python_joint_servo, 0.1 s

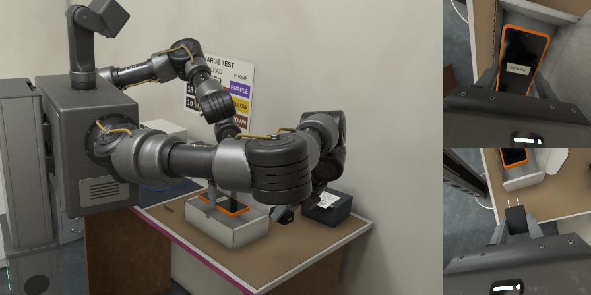R joints 123 68 -117 109 -73 39 -145, 425 -377 165, -10 50 -86, 98 20 0, 37. L joints 114 -23 -109 88 -62 23 125, 397 -141 95, 0 0 -100, 98 22 0, 73. Torso joints 701. Base. Camera -200 -1119 690, 48 80 -35, 87 -49 5
right.servo_j([2.143, 1.191, -2.043, 1.909, -1.271, 0.673, -2.538])
right.gripper.move(0.037)
left.servo_j([1.992, -0.397, -1.901, 1.535, -1.083, 0.404, 2.184])
left.gripper.move(0.073)
torso.move(0.701)
base.move(0.000, 0.000, 0.000)

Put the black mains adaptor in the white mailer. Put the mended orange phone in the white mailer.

right.servo_j([2.110, 1.174, -2.054, 1.887, -1.254, 0.656, -2.574])
right.gripper.move(0.000)
left.servo_j([1.993, -0.395, -1.899, 1.540, -1.084, 0.403, 2.187])
left.gripper.move(0.063)
